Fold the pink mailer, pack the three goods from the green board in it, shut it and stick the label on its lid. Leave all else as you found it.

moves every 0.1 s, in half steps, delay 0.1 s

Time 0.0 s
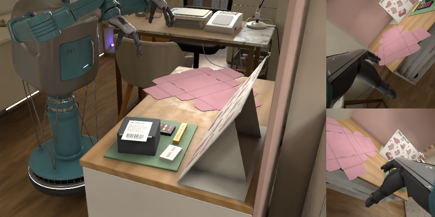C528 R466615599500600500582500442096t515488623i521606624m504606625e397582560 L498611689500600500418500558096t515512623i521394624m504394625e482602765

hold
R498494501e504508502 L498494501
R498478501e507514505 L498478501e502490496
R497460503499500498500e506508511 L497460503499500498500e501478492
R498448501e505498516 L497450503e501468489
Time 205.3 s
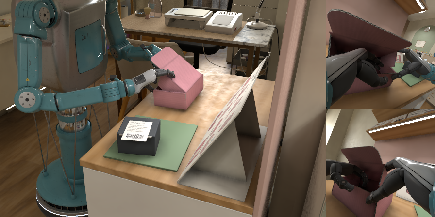C528 R501640574566548558566426486092t516492624i521600626m504598625e384642537 L496643590469543415413523544034t514474624i521425626m504426625e447647696

L436472526561532476500e567482497
R501508502497498503500t498502500 L436474526566536470500
R504518505494494505500i501500500m500499500 L442474527567538466500
R505526506492490506500m500499500 L461476524558534470500
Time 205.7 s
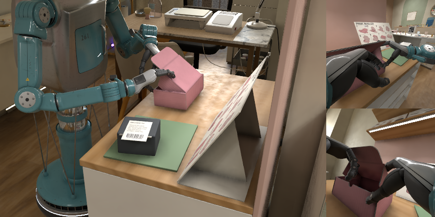C528 R501641574564549558567427488092t516493624i521601626m504599625e384641536 L481638598465581454431511572039t515480624i521425626m504426625e465642693

R505528506492490506500t498501500m500499500 L484478515541526477500
R504530505492492506500i499500500m500499500 L498480507527522483500
R504530505494492505500i499500500 L504482502523520487500
R504528505494492505500m500497501 L503482500521518488500
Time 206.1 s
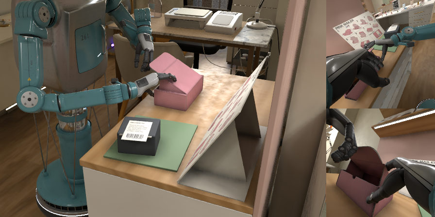C528 R501646575559554560570429495093t516494624i522601626m504602625e386641536 L477634602473595482446500584039t515480624i521425626m504426625e476636686

R504526507491492508500 L503480500521520488500m500499501e553454473
R506518508489492509500t498500500m500494501 L514486499517520486500e551452487
R505518506489490509500i500499500 L533496496510518481500m500499500e534464498
R504514505491492508500m499494501 L541510493504514479500e516482507
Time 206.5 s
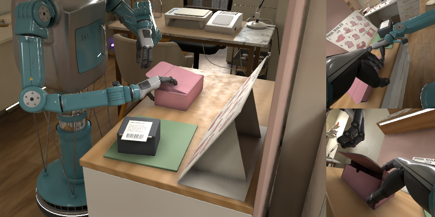C528 R502650576554560559573432503093t515494624i521601626m505603625e389640534 L479630602482598500458492590040t515480625i521425626m504426626e487627680

R503508503t499500500 L539520491500512482500
Rm499495501 L529532492498508488500
L521542494498502491500
Rm500495501 L510544497496500493500
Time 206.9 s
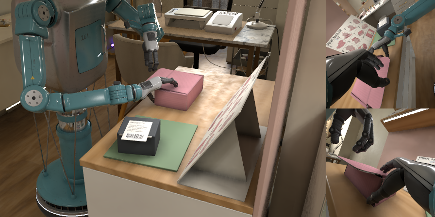C528 R502651577550564559575434508093t514493624i521600626m504601625e391639532 L488635600495600502466496594040t515480625i521425626m504425625e488625684

L502536499498500494500
Rt500501500 L496528501496500495500
L494526502496500495500
L495526504498500494500
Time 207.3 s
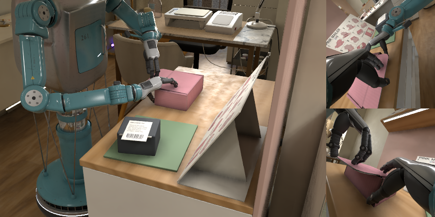C528 R502652577550564559575434508092t515493624i521600626m504600625e391639532 L488643600499600500466500594040t515480625i521425626m504425625e484628688

L497526503498500494500
L497524503499500496500
Rm501497501 Lm500501501
L500512503
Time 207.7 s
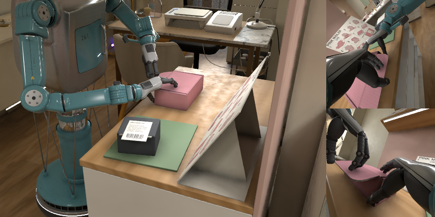C528 R502651577550564559575434508092t515493624i521600626m504600625e391638532 L488646600504600498466504594040t515480625i521425626m504426624e483630690

Lm501500502
Rt500500501
hold
Lm500498502
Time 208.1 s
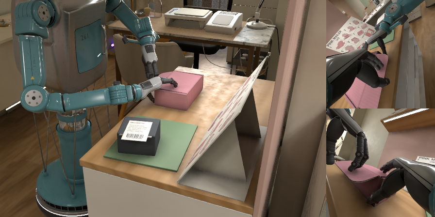C528 R502652577550564559575434508092t515493624i521600626m505600626e391639532 L488646600504600497466504594039t515480625i521425626m504427625e483630690

Rm499497500
hold
Lm500497502
Rm499497500 L502500499500500500500
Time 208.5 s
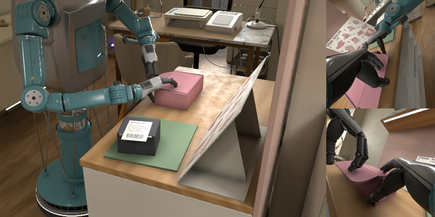C528 R502652577550564559575434508092t515493625i521600626m504600625e391639532 L488646600504600498466504594039t515480625i521425626m504427625e483630690

hold
hold
Lm499496501
L500500500500500500500m499495501
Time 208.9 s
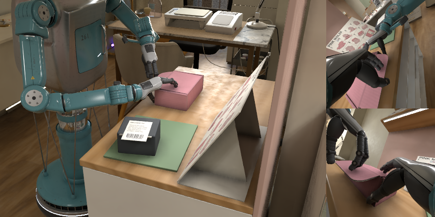C528 R502652577550564559575434508092t515493625i521600626m504600625e391639532 L488646600505600497466505594039t515480625i521425626m504427626e483630690

hold
hold
Lm500495501
Rt500499500i500501500m500499501 Li500501500
R496498488t500494499i500505499m500504501 Lt500505500i500495500m500489501
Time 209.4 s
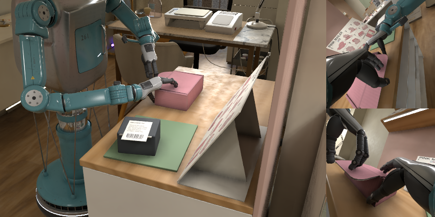C528 R502652577550564559575434508092t515493625i521600626m504600625e391639532 L487645600505600497466505594039t515480625i521425626m504427625e483630690

R487490472i500505499m501506501 Lt500507500m500486501
R481470458494496508500m501505500 Lm500487501
R478450454485490520500m500503499 Lm501491500
R494440464473484530500m500501499
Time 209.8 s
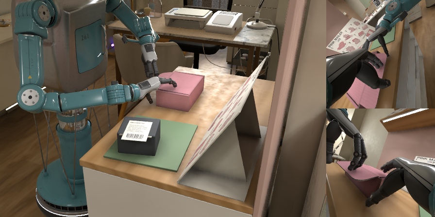C528 R499649572547566558576436510096t515488623i521605624m504605626e389635527 L488645600505600496466505594052t515486625i521421626m504417626e483630690

R520440484459478536500 Lm501498500
R554452497450472528500 Lm500500501
R585470506449466510500 Lm500501501
R601482513452460501500 Lm500502501
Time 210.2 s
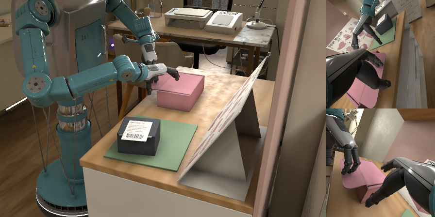C528 R502638566523588542584461537096t515488623i521606624m504606625e405620515 L488645600506600496466505594055t515487625i521421626m505414625e483630690

R605484515452458498500 Lm500503500
R599492523451460491500 Lm500503500
R589504536452460482500 Lm499504500
R578518539452460480500 Lm499504500
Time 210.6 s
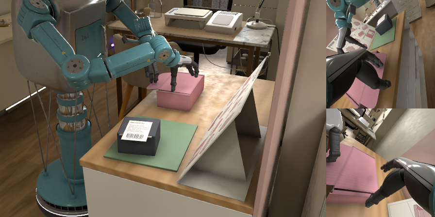C528 R526636569516598510564482575096t515488623i521606624m504606625e440606529 L488646600505600496466505594054t515487625i521421626m505416626e483630690

R573526539457464479500 Lm499504500
R551546528469474484500
R521570514486488496500
R498572504499498506500 L498510507503496503500
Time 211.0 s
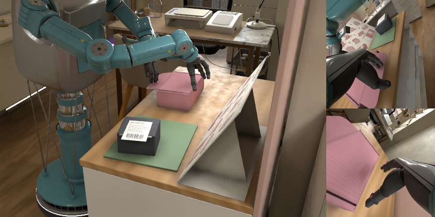C528 R539643575528595489543498590096t515488623i521606624m504606625e449602542 L488646600505600497466505594052t515487625i521421626m504420626e483630690

R485554507505500509500 L491524518503492503500
R485530507504500507500 L488532523502492499500m500501500
L487534516500496497500
L489536509m500499500
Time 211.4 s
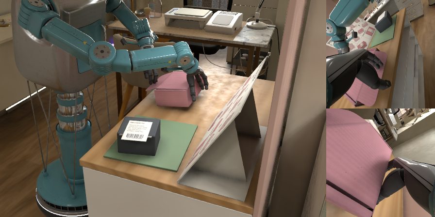C528 R537652576523597491543499590096t514487623i521606624m504606625e449605544 L486649603505600497463505593051t515487625i521421626m504421625e480632693

Rt502501500i501500500 L491538505502498499500
L491538505500498497500m500497501
L491538505499500498500m500496502
Rt502499500 L497518503
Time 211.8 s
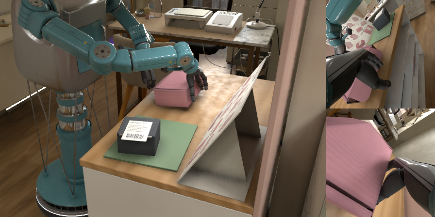C528 R537653577522597491543499590096t515489623i521605624m504606625e449605544 L484656604508600497462506592051t515487625i521421626m504423624e476634696

R497506500 L504486499m500496502
L512466496m500497501
Ri501500500 L515456493
L516454492m499495500
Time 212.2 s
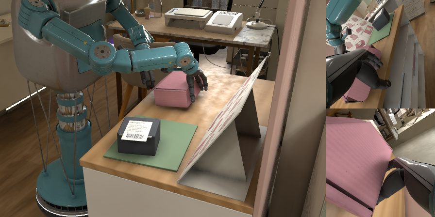C528 R537653576522597491543499590096t515488623i521606624m504606625e449605544 L484655604507600497462506592051t515487625i521421626m505422626e477634696

Ri502500500 L519452492m498492500
Rt502500500 L524454491m498490501
L525458490m497490501
Rt502500499 L533468486m497491501
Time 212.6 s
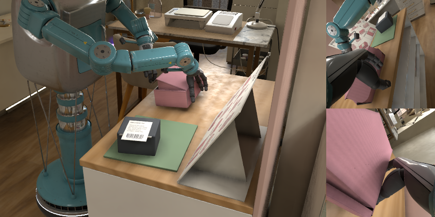C528 R537653576522597491543499590096t515488623i521606624m504606625e449605544 L487646603507600497463506593051t515487625i521421626m505422625e481631692

Rt501500499 L539484484m497493500
Rt501500499i501499500 L543494483
Rt501501500i501498500 L544498485
Rt501501500i501498500 L543502483
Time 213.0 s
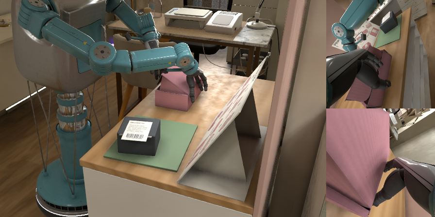C528 R537653576522597491543499590096t516489622i521605624m504606625e449605544 L494642600507600497462506593053t515487625i521421626m503417626e485628689

Rt503502501i501497501 L543500483m499497500
Ri501495502 L517498496m499499500
Rt505501500i501494502 L472490513
Rt504502500i500496501 L444476523503498503500m500501500
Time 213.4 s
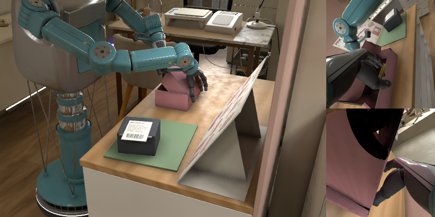C528 R537653576522597491543499590096t516491623i522600626m504606625e449605544 L499641598508600496462506592054t515487625i521421626m503415626e486627688

L441462522505498509500m500502499
Ri500499500 L456450515504500512500m500502499
Ri500499500 L474440509504500512500m500502500
Rt500500501i500505499 L497436497502498506500m501502500
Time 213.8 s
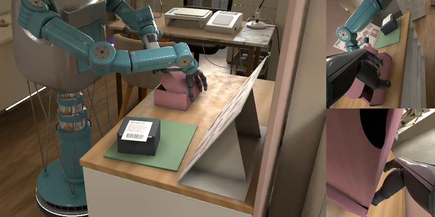C528 R536653577522597491543499590094t518492623i522597626m504606625e449605544 L489634602503600498462503592053t515487625i521421626m503418625e487626686

Rt499500500i500508498 L517440483499494498500
Ri500508498 L533452468494486489500
L540468454490478482500
Rt498497501 L537480454490478482500
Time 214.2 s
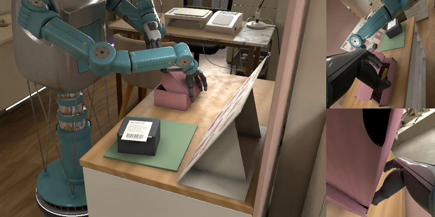C528 R536653577522597491543499590096t517493623i522605624m504606625e449605544 L493621598506600497455506589052t515487625i521421626m504419625e492619675

Rt498496500 L531486462493482485500
Rt499496500 L521492478495488491500
L508496491
L502500499499500498500
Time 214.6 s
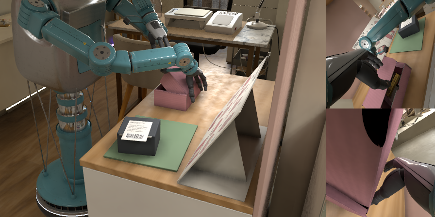C528 R536653577523597491543499590096t515488623i522605624m504606625e449605544 L499619591515599494446514583052t515487625i521420626m504419625e492618671

hold
hold
hold
hold
R497498500
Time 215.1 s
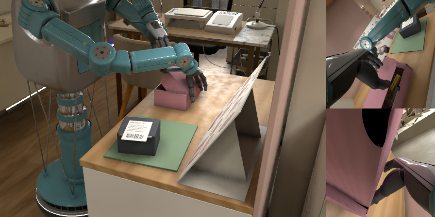C528 R536653577523597491543499590096t515488623i522605624m504606625e449605544 L499619591516599493446514583052t515487625i521421626m504419625e492618671

hold
hold
L502500499499498498500
L508504488495496491500
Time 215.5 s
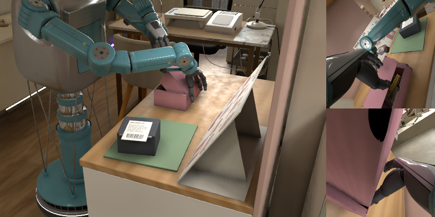C528 R536653576523597491543499590096t515488623i522605624m504606625e448606543 L499619591516598493446514583052t515487625i521421626m504419625e492618671

L518508478490494482500
L523510471489490478500
L523512474488490476500
L513522481488494476500
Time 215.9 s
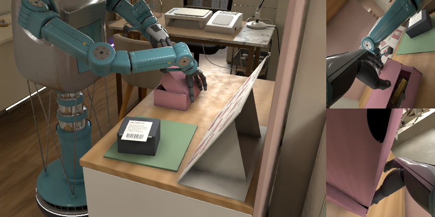C528 R536653577522597491543499590096t515488623i522605624m504606625e448606543 L503620586529595488444527578052t515487625i521420626m504419625e491619671

L504534492490496475500
L499540498490498475500e485524533
L500542500490500475500t500499500
L509540498491502476500t501498500
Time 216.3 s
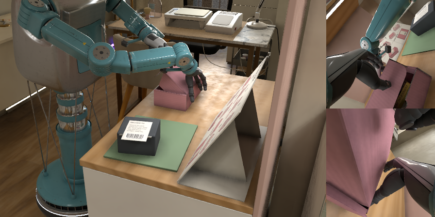C528 R536653576523597491543499590096t515488623i521605624m504606625e448606544 L505628584548586481449545574054t515489625i521420626m504419625e488625677

L513538494492502481500t500497500
Ri500501500 L512534496
L504530499501500502500
L503528500504500512500t500496499
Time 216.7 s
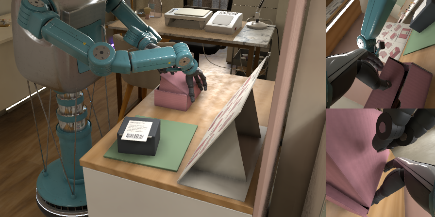C528 R536653576523597491543499590096t514488623i521607624m504606625e448605544 L506634583555581478454551573054t516489625i521420626m504419625e485628680

Ri500499500 L503528500507500518500
L503522500509500524500t499495500
Ri500499500 L500516500510500525500
Rt502499500 L498508501507500518500
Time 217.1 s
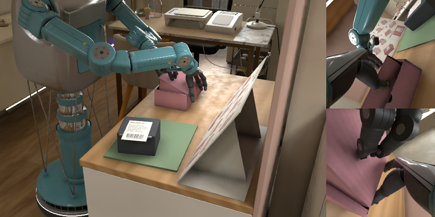C528 R536653576522597491543499590096t514488623i521605624m504606625e448605544 L506640583541590484447538576053t516487624i521420626m504419625e485628679

Ri501500500 Li501500499
hold
Rt503500500i501500500 L502502499501500502500
Ri501499500 L502500499502500506500t498499500i501498500m500497500
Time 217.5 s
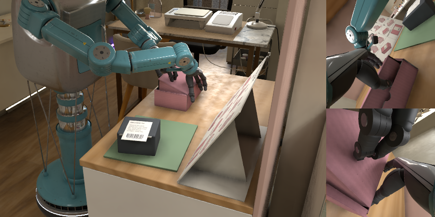C528 R536653576522597491543499590096t514488623i521605624m504606625e448605544 L505640584538591485445536576054t516487625i521418625m504419625e485628679

Ri501498501 L503498497509500521500t498501500i501496501m500495501
Ri501497501 L505496496516502539500t497502500e524472473
Ri500496501 L503498497519502549500i501498500m500498500
Rt501499500i500496501 L498502501520502550500t498501500
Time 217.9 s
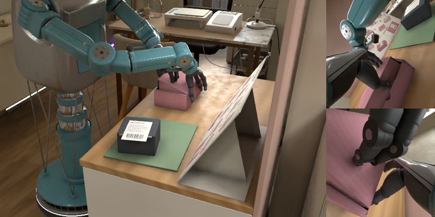C528 R536653577522597491543499590096t516488623i521601625m504606625e448606544 L505640584515599493440515578061t514490625i522413626m504415626e489623674

Ri500496501 L493514501518502544500
Ri500501500 L493522501515502537500t501501500
Rt499500500i500506499 L494518502511500522500i500502500
Rt499501500 L498506501504500507500i499501500
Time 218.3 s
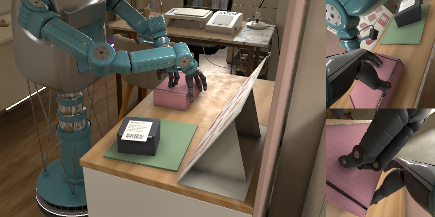C528 R536653577522597491543499590096t517487623i521600626m504606625e448606543 L503643584490599504440491579062t514491625i522413625m504414625e490621669

Ri500504499 Li499501500
Rt499500500 L500502500
hold
Rt499502501m500499500 Li500501500
R507488496t500512501i500494501m500494500 L500488500t501495499i500507500m500506500
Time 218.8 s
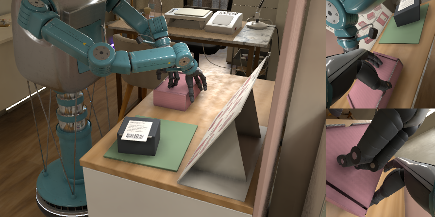C528 R536653577523597491543499590096t515488623i521606624m504606625e448606543 L503643584489599504440490579062t514491625i521415625m504415625e490621669

R519470492i500489501m500488500 L500464500t501489500i500512500m500512500e516476495
R517454489t500512500i500488500m500488500 L500460500t501489500i500511500m500512500e519470495
R500450484t500512500i500488500m500488500 L500478500t500495500i500503500m500501500
R486438473500502500500t500513500i500488500m500488500 Lt501485497i500509498m500503499
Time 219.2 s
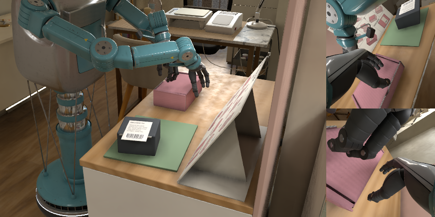C528 R538645574522597491543499590074t515503624i521591625m504592625e450601543 L503637585489599504440490579040t516481624i521426625m504426625e492617668

R478418461500504500500t500513500i500487500m500488500 L500500500t500498500i500502500m500502500
R471422449500518503500t500505500i500489500m500488500 L516498520496508498500t500493499i500506500m500505500
R464448437498540507500t500504500i500495500m500495500e464484431 L537496552491522495500t501486496i500511498m500508498
R456474425496560511500t500503500i500497500m500496500 L554496572487530493500t499504501i500498501m500500501
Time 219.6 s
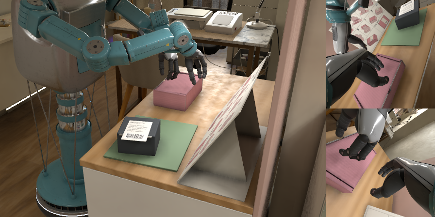C528 R532630563519597487556500583050t515514624i521578625m504579625e445597531 L507636589491600502446493584024t516471623i521434624m504430624e493617675

R451490418497574513500t500499500i500499500m500499500 L556496578487534493500i500494501m500498501
R449498412497580513500t500506499i500494499m500496499 L556494575487534493500
R449502410496582514500t500501500i500499500m500499500 L556494575487534493500
R452502410496584514500t500506500i500497500m500498500 L558496577487532493500
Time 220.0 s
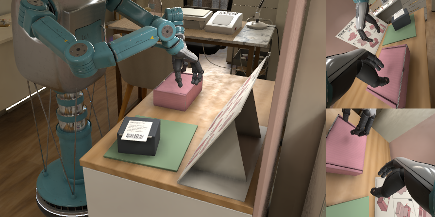C528 R520629544500598478591509540042t515518624i521574625m504576625e435597519 L519635605496600493468505595035t515478625i521428625m504428625e494616694

R452500410496584514500t500499500i500503500m500501500 L557496580487532493500
R451500408497584513500t500499500i500502500 L556496578487534490500
R451500405499584511500 L558496577487534490500
R449500405502582512500 L550496565489530493500
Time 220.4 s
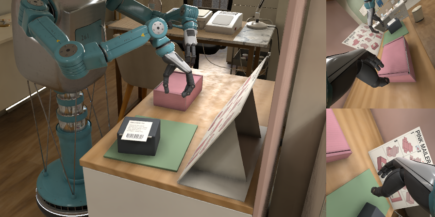C528 R509629525478596484596518479044t515517624i521576625m504577625e429596514 L532634622499599483492516598036t515479625i521428625m504428625e492613707

R449500405506582511500 L539498551491524495500
R449500402510584510500 L522498531495514497500
R446502402512584508500e482486484
R446500405511582507500 L501500502
